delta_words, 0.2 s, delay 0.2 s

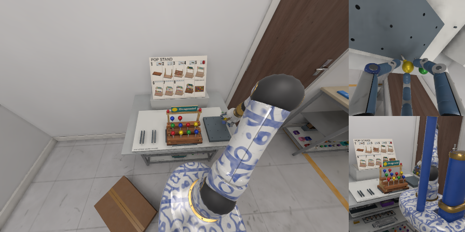R 364 640 507, -3 91 40, -5 -40 91, 32, tips 0 -24 147, 21 12 147, -21 12 147. Base. Camera 738, 0 77 64, 100 0 0

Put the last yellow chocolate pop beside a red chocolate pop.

R left 2 down 1 away 1 tipaway 0 close 7t500505500i496497500m505497500 B500500500
